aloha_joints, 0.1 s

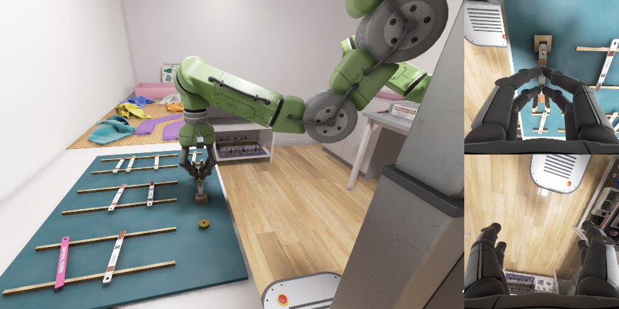R joints -26 -45 73 88 114 155 34, 332 -71 136, 0 0 -100, -28 96 0, 126, tips 18 -74 147, 18 74 147, -18 74 147, -18 -74 147. L joints 63 -40 53 94 127 138 -25, 201 438 64, 0 0 -100, -2 100 0, 1, tips 18 9 146, 18 -8 146, -18 -8 146, -18 9 146. Torso joints 755. Base. Camera -317 451 370, 88 -18 -44, -19 -98 2
[1.106, -0.690, 0.925, 1.648, 2.221, 2.415, -0.433, 0.01, 0.018, 0.009, 0.146, 0.018, -0.008, 0.146, -0.018, -0.008, 0.146, -0.018, 0.009, 0.146, -0.462, -0.787, 1.265, 1.534, 1.994, 2.702, 0.599, 1.00, 0.018, -0.074, 0.147, 0.018, 0.074, 0.147, -0.018, 0.074, 0.147, -0.018, -0.074, 0.147, 0.755, 0.000, 0.000, 0.000]

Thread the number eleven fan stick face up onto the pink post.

[1.098, -0.696, 1.017, 1.610, 2.151, 2.508, -0.496, 0.08, 0.018, 0.012, 0.146, 0.018, -0.013, 0.146, -0.018, -0.014, 0.147, -0.018, 0.014, 0.147, -0.462, -0.787, 1.266, 1.534, 1.994, 2.702, 0.599, 1.00, 0.018, -0.074, 0.147, 0.018, 0.074, 0.147, -0.018, 0.074, 0.147, -0.018, -0.074, 0.147, 0.755, 0.000, 0.000, -0.001]
